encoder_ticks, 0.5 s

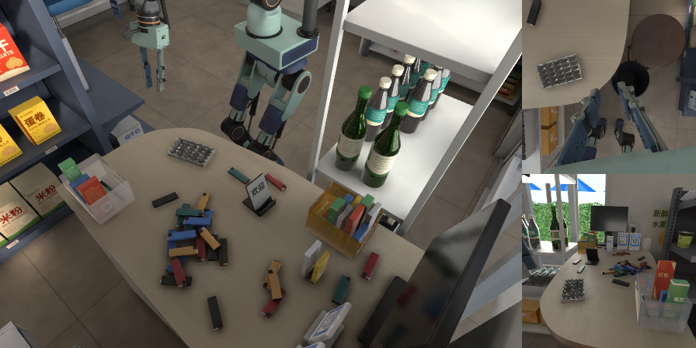R joints 3 20 5 107 7 40 -28, 549 40 183, 23 11 -97, 42 -91 0, 34. Torso joints 383. Base. Camera 928 967 866, -43 -47 -77, -74 67 0
2080,2274,2103,3264,2126,2504,1731,34,383,0,0,2048

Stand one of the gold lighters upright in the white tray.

2080,2272,2103,3265,2126,2504,1731,34,383,23,82,2048
